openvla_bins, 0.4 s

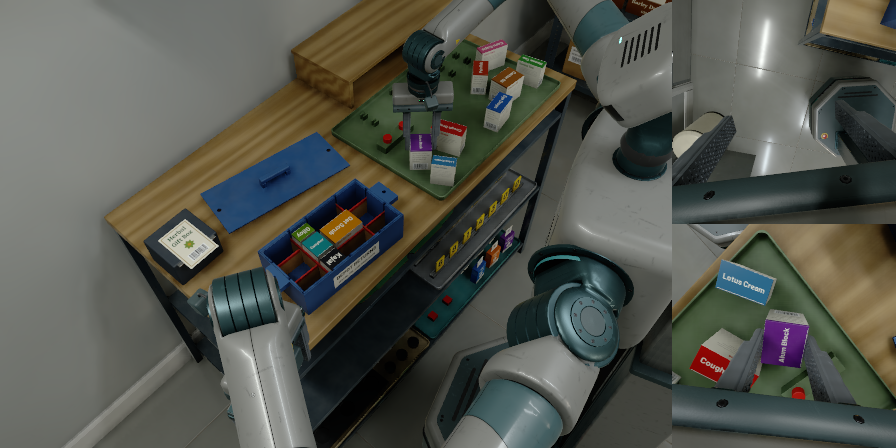R 200 -192 1415, 8 61 79, -100 2 9, 50. L -78 244 851, 8 61 79, 39 -75 54, 128. Base. Camera 1087, -8 -61 -79

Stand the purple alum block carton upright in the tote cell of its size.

126 113 108 128 128 128 95 128 128 128 128 128 128 255 128 128 128
